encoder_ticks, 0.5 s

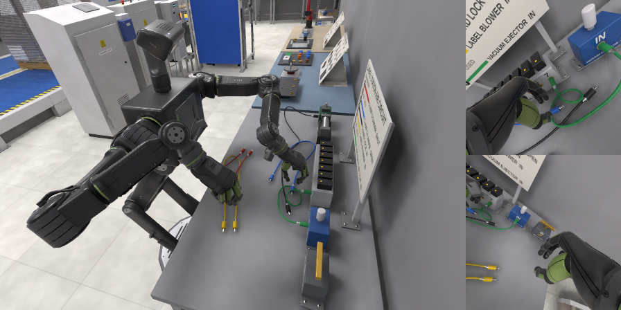R joints 145 87 -116 139 -97 86 -124, 348 -310 246, 0 0 -100, 100 -7 0, 24, tips 16 27 124, 24 66 125, 6 66 125, -10 40 66, -21 39 59. L joints 88 16 -99 99 -131 81 -88, 508 -8 68, 0 0 -100, -100 -5 0, 24, tips 16 -27 124, 24 -66 125, 7 -66 125, -10 -41 66, -21 -39 59. Torso joints 418. Base. Camera 542 -733 749, -28 74 -61, 95 30 -8
3696,3033,733,3632,947,3031,638,24,16,27,124,24,66,125,6,66,125,-10,40,66,-21,39,59,3047,2230,923,3176,557,2965,1051,24,16,-27,124,24,-66,125,7,-66,125,-10,-41,66,-21,-39,59,418,0,0,2048

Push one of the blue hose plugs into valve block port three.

3697,3032,734,3633,947,3031,639,24,15,27,124,24,66,125,7,67,125,-10,40,66,-21,39,59,2990,2175,889,3114,511,2983,1144,25,15,-27,124,24,-66,125,7,-66,125,-10,-40,65,-21,-39,59,418,0,0,2048
